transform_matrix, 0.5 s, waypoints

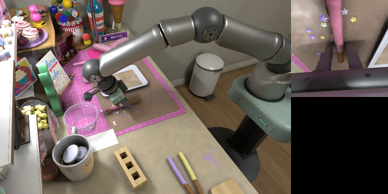R 599 -179 780, -47 -1 -88, 2 -100 0, 26. Camera 782 344 1374, -32 -63 -71, -91 42 4
matrix: 0.883 0.018 -0.470 0.599 0.014 -1.000 -0.011 -0.179 -0.470 0.003 -0.883 0.780; gripper: 0.026

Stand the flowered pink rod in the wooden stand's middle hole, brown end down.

matrix: 0.883 0.018 -0.469 0.599 0.015 -1.000 -0.010 -0.179 -0.469 0.002 -0.883 0.779; gripper: 0.022
